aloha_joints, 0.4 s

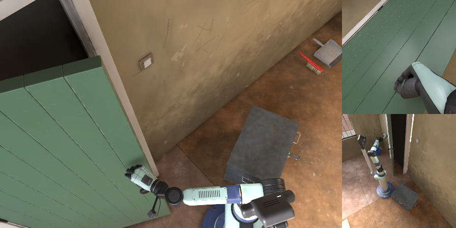R joints -36 -8 62 96 96 -33 -87, 22 563 1301, 34 71 -62, 28 56 78, 0, tips 15 40 124, 17 51 125, 6 43 69, -10 41 61, -21 40 55. Camera -341 232 2598, 46 12 -88, 9 -99 -8
[-0.623, -0.133, 1.076, 1.677, 1.668, -0.574, -1.526, 0.00, 0.015, 0.040, 0.124, 0.017, 0.051, 0.125, 0.006, 0.043, 0.069, -0.010, 0.041, 0.061, -0.021, 0.040, 0.055]

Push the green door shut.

[-0.570, -0.004, 1.026, 1.625, 1.513, -0.492, -1.493, 0.00, 0.015, 0.044, 0.122, 0.018, 0.046, 0.124, 0.006, 0.043, 0.068, -0.010, 0.041, 0.061, -0.021, 0.040, 0.055]
